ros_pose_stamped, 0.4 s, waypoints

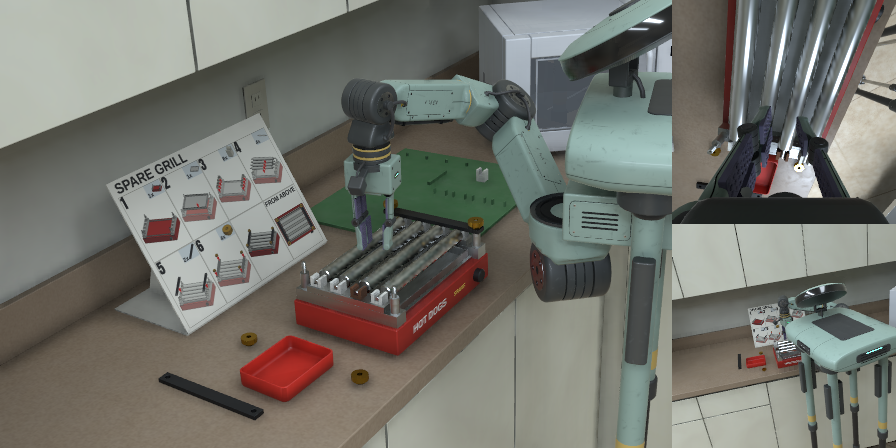R 551 34 158, 1 0 -100, -100 4 -1, 29. Base. Camera 32 1466 894, 35 -84 -42, -93 -35 -7
pose: {position: {x: 0.5514, y: 0.0336, z: 0.1578}, orientation: {x: -0.692, y: 0.722, z: -0.004, w: 0.004}}
gripper: {position: 0.0292}
base: {forward: 0.0000, left: 0.0000, turn_left: 0.000}

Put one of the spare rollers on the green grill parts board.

pose: {position: {x: 0.5214, y: -0.0146, z: 0.1456}, orientation: {x: -0.610, y: 0.793, z: -0.001, w: 0.001}}
